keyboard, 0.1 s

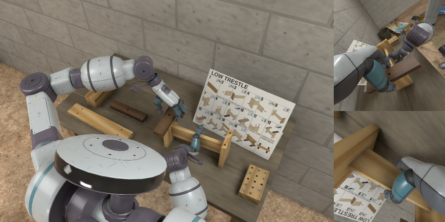R 112 1123 807, 44 -16 88, 7 99 15, 25, tips 22 28 150, 30 81 151, 6 67 151. L -36 1015 828, 0 100 -1, -89 1 45, 63, tips 21 -16 153, 30 -99 154, 6 -100 154. Base. Camera 1222, -3 77 64, 100 4 0

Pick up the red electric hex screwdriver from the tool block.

R> x15 L> a11 r14 w8 i1 q1 l1 x13 thumb 1 -12 0 index 0 7 0 middle 0 4 -1
